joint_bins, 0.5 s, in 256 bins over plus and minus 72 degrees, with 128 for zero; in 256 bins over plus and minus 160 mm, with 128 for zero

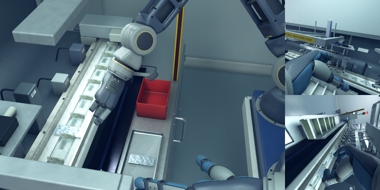R joints 33 41 61 112 -23 9 -69, 706 59 253, 49 0 -87, 1 100 0, 30, tips 13 10 91, 13 69 91, 5 36 62, -8 34 55. L joints 60 -5 -10 133 86 68 -61, 498 349 460, 64 -61 -46, -74 -66 -16, 81, tips 13 10 103, 18 -89 104, 3 -89 105, -11 -90 102. Torso joints 518. Camera 495 590 802, 14 -74 -65, -98 -18 0

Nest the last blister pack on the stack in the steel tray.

125 131 128 121 129 136 128 94 128 128 128 128 128 128 128 128 128 128 128 128 128 128 128 128 128 128 128 255 128 128 128 128 128 128 128 128 128 128 128 128 128
